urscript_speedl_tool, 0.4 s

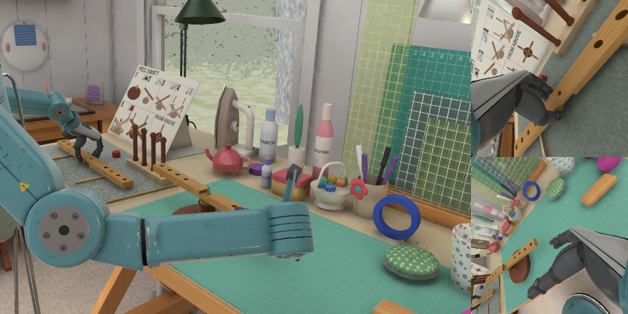R 69 402 790, -50 22 84, 72 64 26, 96, tips 15 -12 123, 21 106 124, 4 106 125. L -460 543 1526, -18 96 22, -76 1 -65, 29, tips 15 -23 124, 24 -66 125, 6 -66 125. Base. Camera 573, 2 32 95, 100 -5 0

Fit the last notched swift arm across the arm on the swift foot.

speedl(in_tool([0.000, 0.000, 0.000, 0.00, 0.00, 0.00]), a=5) # right
rq_move(0) # right
set_thumb([0.000, 0.000, 0.000]) # right
set_index([0.000, 0.000, 0.000]) # right
set_middle([0.000, 0.000, 0.000]) # right
speedl(in_tool([-0.020, 0.000, -0.068, 0.00, 0.00, 0.00]), a=5) # left
rq_move(221) # left
set_thumb([0.001, -0.011, -0.006]) # left
set_index([0.000, 0.007, -0.002]) # left
set_middle([0.000, 0.006, -0.002]) # left
set_base([0.000, 0.000, 0.000])
